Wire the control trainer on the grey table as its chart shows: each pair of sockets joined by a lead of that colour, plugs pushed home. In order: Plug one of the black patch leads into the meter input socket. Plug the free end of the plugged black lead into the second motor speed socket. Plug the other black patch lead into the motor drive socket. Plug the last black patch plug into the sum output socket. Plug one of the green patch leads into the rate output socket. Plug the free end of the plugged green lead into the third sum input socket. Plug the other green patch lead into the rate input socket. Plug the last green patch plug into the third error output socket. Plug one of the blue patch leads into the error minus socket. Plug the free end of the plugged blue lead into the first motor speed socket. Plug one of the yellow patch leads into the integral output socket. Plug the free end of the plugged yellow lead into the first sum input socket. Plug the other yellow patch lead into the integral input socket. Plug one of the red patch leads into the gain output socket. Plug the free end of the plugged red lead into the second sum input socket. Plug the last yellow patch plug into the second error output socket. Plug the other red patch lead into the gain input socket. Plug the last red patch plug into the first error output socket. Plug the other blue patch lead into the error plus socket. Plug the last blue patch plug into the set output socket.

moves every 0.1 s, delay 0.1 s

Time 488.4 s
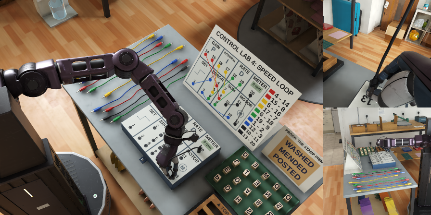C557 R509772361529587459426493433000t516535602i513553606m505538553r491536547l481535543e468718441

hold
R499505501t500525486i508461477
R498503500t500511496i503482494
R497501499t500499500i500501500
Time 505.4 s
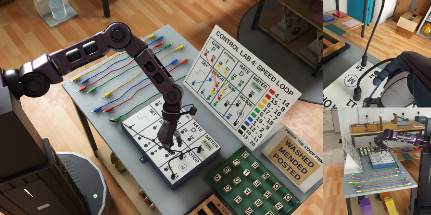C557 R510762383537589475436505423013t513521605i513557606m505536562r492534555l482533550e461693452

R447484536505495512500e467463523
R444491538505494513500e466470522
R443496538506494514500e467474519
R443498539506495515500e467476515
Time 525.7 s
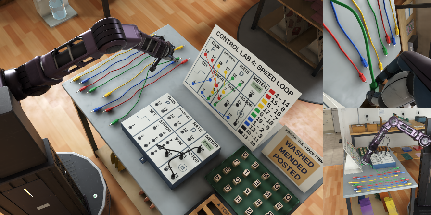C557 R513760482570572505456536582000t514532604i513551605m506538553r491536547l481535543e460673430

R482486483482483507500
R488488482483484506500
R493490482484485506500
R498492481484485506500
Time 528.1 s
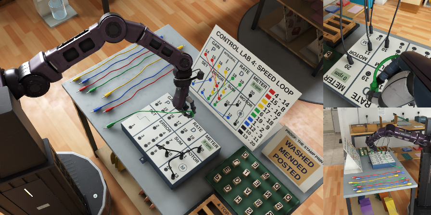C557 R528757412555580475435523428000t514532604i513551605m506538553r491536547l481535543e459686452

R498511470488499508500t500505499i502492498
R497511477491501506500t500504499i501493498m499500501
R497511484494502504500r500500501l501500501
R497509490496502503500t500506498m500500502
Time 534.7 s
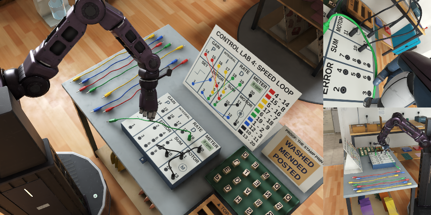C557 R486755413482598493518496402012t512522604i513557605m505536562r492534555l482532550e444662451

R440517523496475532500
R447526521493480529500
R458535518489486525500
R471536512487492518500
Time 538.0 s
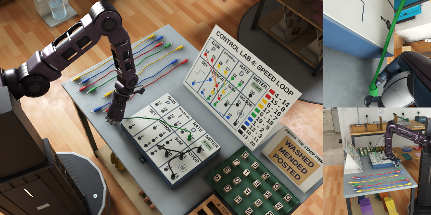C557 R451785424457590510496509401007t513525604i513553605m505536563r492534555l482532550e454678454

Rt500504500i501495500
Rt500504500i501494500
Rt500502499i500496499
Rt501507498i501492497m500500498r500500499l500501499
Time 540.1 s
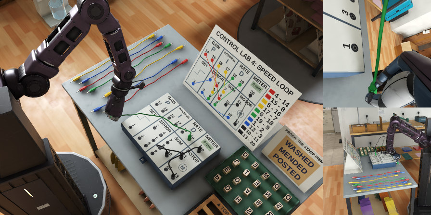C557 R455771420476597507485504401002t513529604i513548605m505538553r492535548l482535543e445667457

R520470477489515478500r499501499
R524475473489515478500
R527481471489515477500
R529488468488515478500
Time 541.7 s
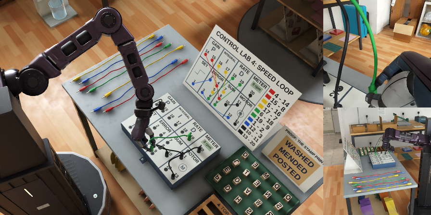C557 R490763382545578458432500427002t513529604i513548605m505538553r491536547l482535543e454690463

hold
hold
R498501501
R499502501
R499503501499500500500
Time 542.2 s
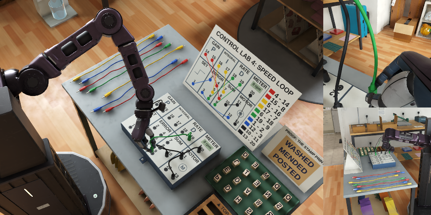C557 R490764383545579458432500427002t513529604i513548605m505538553r491536547l482535543e455691463

R499504501498500501500
R499505501
R499506501
R499505500
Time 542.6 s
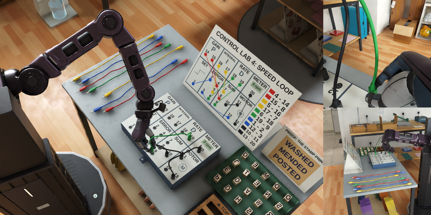C557 R490766383545578456432498427002t513529604i513548605m505538553r491536547l482535543e455693464

R499504500
R499503500
hold
R499499500
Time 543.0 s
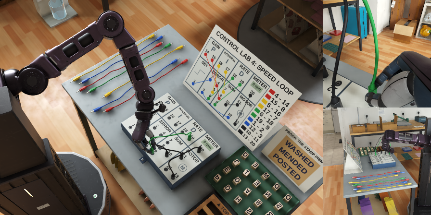C557 R490768383545578456432498427002t514529604i513548605m505538553r491536547l482535543e456694463

hold
hold
hold
hold
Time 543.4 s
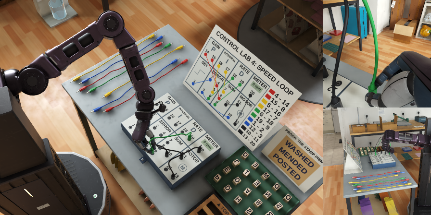C557 R490767383545578457432498427002t514529604i513548606m505538553r491536547l482535543e455694463

Rt500513496
Rt500516495i503483493
R500500501502500502500t502527487i506472484m500500501r500500501l500499501
R501501501505500505500t505537477i509463474
R501502500507500507500t505537477
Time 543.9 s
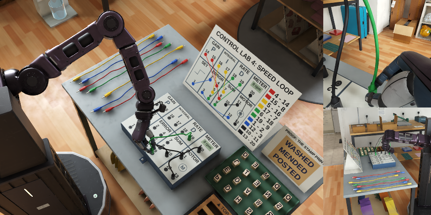C557 R490767383544579457432498427001t513529604i513548605m505538553r491536547l482535543e456693463

R501503500507500508500i509463473m500500499
R502505501505500506500r500500499l501501499
R502508503503500504500t505535479i509461472
R501509503
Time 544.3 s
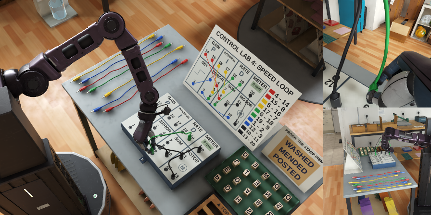C557 R490769383536586465432498426000t513531603i513549606m505538553r491536548l481535543e458690458

R501511504
R502513504
R502512503
Rt505531481i509458471
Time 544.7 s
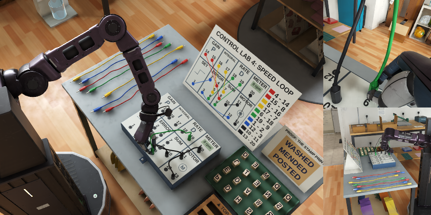C557 R491772384534587465432497427000t513534603i514551606m505538553r491536547l482535543e459692458

R500506502t505529482i509458472
hold
Ri509458470
hold
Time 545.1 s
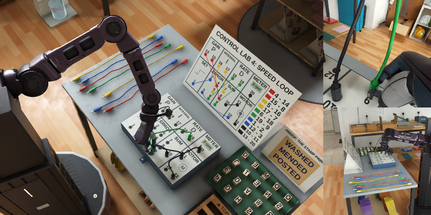C557 R491772384535587465432497427000t513534602i514552606m505538553r491536547l482535543e459693458

Rt503526486i507462478
R499503500t501511495i502482494
R497500498t500499500i500501500
R497499498t500498500i500503500
Rt500497500i500505500
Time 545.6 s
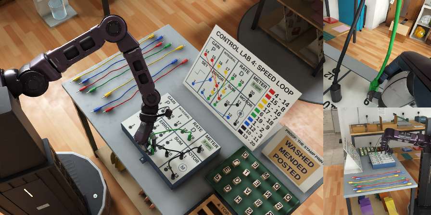C557 R491772384535587465432498426001t513532603i513553606m505538553r491536547l482535543e459692457

Rt500492500i500507499m500499504r500500502l500499503
Rt500490501i500504499r500499503
Ri500501499m500500505r500498506l501498505
R498496501t500497501i499499500m500500505l500499503
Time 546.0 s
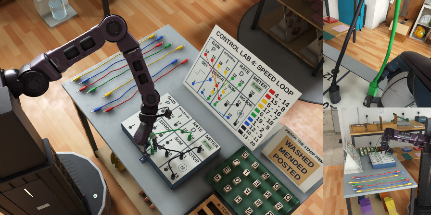C557 R490772383535587466432498426012t513523604i513559605m505537556r491535549l482534545e459692457

R496488504501501500500m500500505r500500503l500500502
R493477510504503500500m500500502r500500502l500500501
R491466521508507499500i500499500m500500502r500500502l500500501
R492462535514511499500l500500501
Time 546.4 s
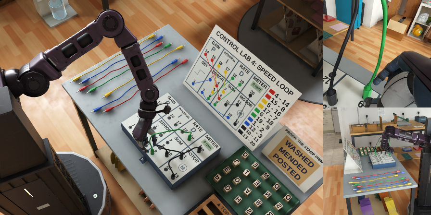C557 R489766386534589468430501428013t513521604i512558605m505537561r492534554l482533548e457687458

R497468549519515498500r500500501
R503479559522517497500
R508489566523518496500
R510497567524518497500
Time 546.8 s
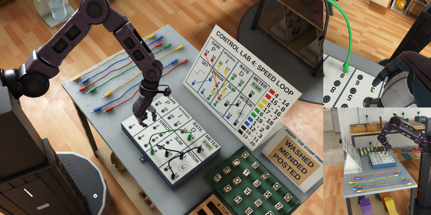C557 R489754407533593485417521448013t513521604i513558605m505536562r492534555l482534549e448671457

R510501569524520498500
R510502567524521499500
R509501566524521501500e508502490
R508501564525521502500e510504489
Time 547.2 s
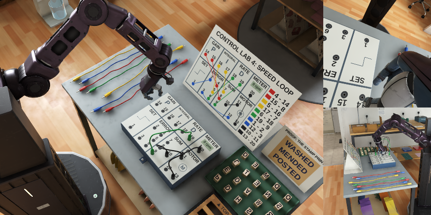C557 R494754436535594506408535483013t513521604i513558605m505536562r492534555l482534549e447666452

R506501562525522503500e511504487
R505500563526522504500e511504486
R505500565527522502500e509504488
R505500566526522500500
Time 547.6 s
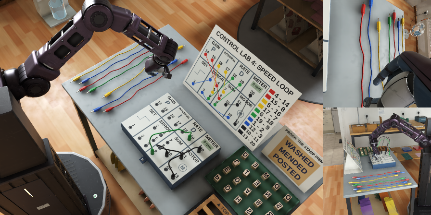C557 R498755462537589528408531523013t513521604i513558605m505536562r492534555l482534549e451667448

R504500568524521500500
R504501569522520499500
R504504570521518499500
R504509570519517499500
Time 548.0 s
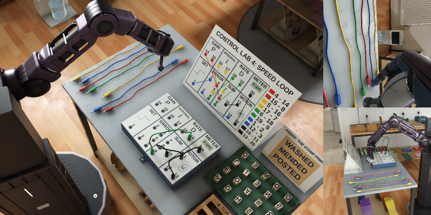C557 R502755494549575543422517560013t513522604i513558605m505536562r492534555l482534549e455671445

R505516568516514499500e517534509
R505524561513511499500e517543514
R504532549509508499500
R502534535506505500500
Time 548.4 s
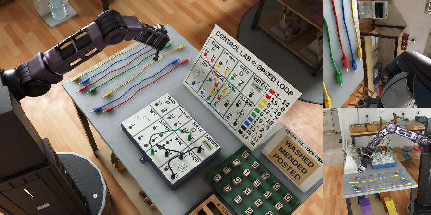C557 R505762517557567547432506573013t513522604i513558605m505536562r492534555l482534549e459681448

R500528520
R499520509
hold
R499503500
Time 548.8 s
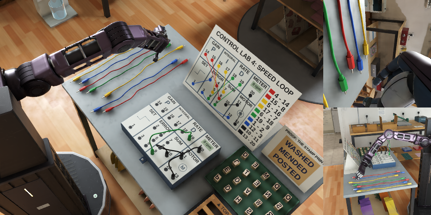C557 R505772524558566548434504575013t513522604i513558605m505536562r492534555l482534549e463695451

hold
hold
R500506502501500498500t500501500i500498500l501499501
R501513504502500497500t500505499i500495499
R501523505504500496500t500501500i500499500
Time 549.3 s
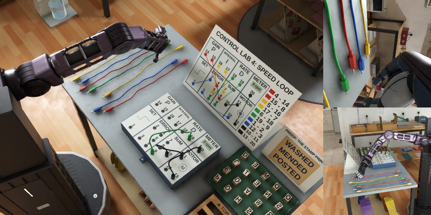C557 R506773525559565548434504575013t513522604i513557605m505536562r492534555l482533549e463697451

R502528505505500495500t500507498i501493498m500500499r500500499l500500499
R501527503504500495500t500499500i500501500m500500501r500500501l500501500
R499521501t500504499i500495499m500500499r500500499l500500499
R498513500t500496501i500503501m500500501r500500501l500500501
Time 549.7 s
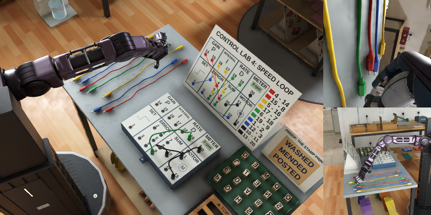C557 R507784527563558552434504575005t513527603i513552604m505536562r492534555l482533549e465709451

R499507500t500497501i500503501
R499503500
hold
Ri499503501
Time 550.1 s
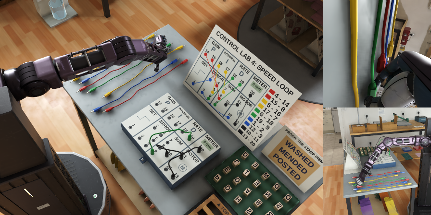C557 R507787527563557552434504575009t513523604i513553605m505536563r492534556l482533550e464713452

Ri499504501
hold
Rt500505500i500497500
hold
Rt500505500i501496500
Rt500504500i501495500
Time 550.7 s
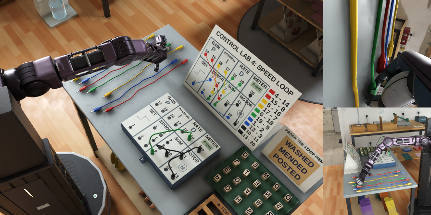C557 R507787527563557552434504575005t513527604i513552605m505536563r492534556l482533550e464713452

Rt500499500i500497500
Rt501504498i501495498m500500499r500500499l500500499
Rt501510497i502491497m500500498r500500497l500500498
Rt501514496i502487495m500500497l501500498
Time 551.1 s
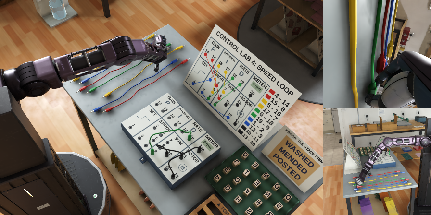C557 R507787527563557552434504575003t513529604i513551605m505536562r492534555l482533549e464713452

Rt501512496m500500497r500500497l501500498
Ri502487495m500500497l501500498
Rm500500497r500500498
Rr500500498l500500498
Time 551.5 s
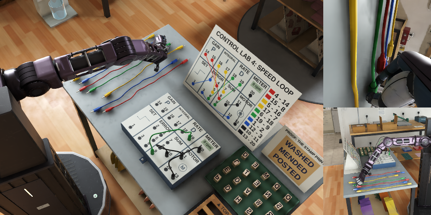C557 R507787527563557552434504575001t513530604i513551605m506537558r492534552l483533547e464713452

Rm500500497r500500498
R499501498
R499497498m500500498r500500498l500501498
R498492496m500500498
R498484493498498500500t500509497i502489496r500501498
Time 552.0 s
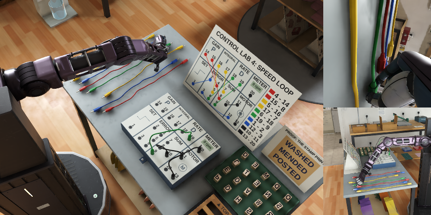C557 R507787527563558552434504575001t513530604i513550605m506537555r492533549l482534544e465711452

R497477490495496500500t499505499i501493499m500501498l500501499
R498471484492494500500i501494499m500501500
R498468479490493500500r500501500
R498465472487490501500t500508498i501493498
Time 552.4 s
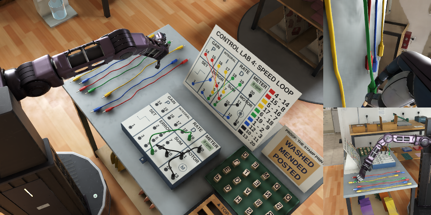C557 R507779523561561552431508572003t513528604i513550605m506537553r492534548l482535543e464702451

R498463467484488501500t501509497i501492497r500501500
R498465462482487501500t501510497i501490497m500500499
R499468458480485501500t501511496i502489496r499501499
R500474455478485500500t501512496i502488495
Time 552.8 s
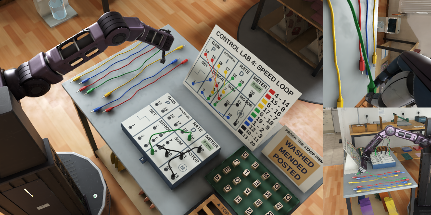C557 R506765510552571547420521557002t513529604i513550605m506538554r492535548l482535543e459684451

R501479454478485498500e486486512
R502484455478486497500
R503488456478486495500
R504492458479486494500
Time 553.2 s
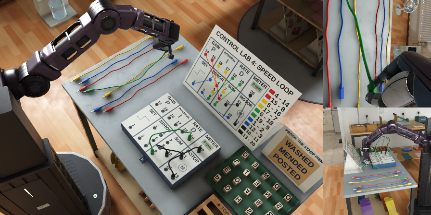C557 R506756491545583534412536530002t513529604i513549605m506538553r491536547l482535543e453676455

R505495459480486493500
R505497462482487493500
R506499464483487492500
R507500464483487493500
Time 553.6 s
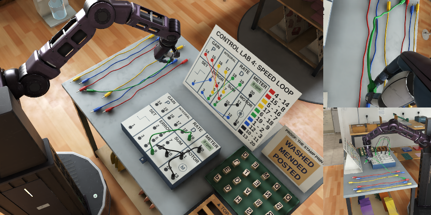C557 R508754472548586518413549498002t513529604i513549605m506538553r491536547l482535543e449673458

R507500465483487494500
R508501465483487495500e497507510
R508500464483487495500
R507500462483487497500t501510497i502491497
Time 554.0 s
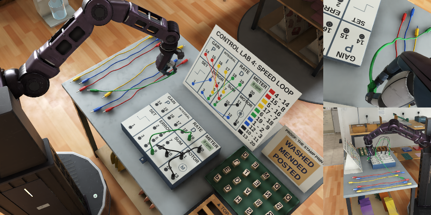C557 R511754459552585509419552473002t513529604i513549605m506538553r491536547l482535543e448674461

R507499460482487498500t501511496i502489496
R508499456481488499500t501512496
R508499454480489501500
R507501451480490502500
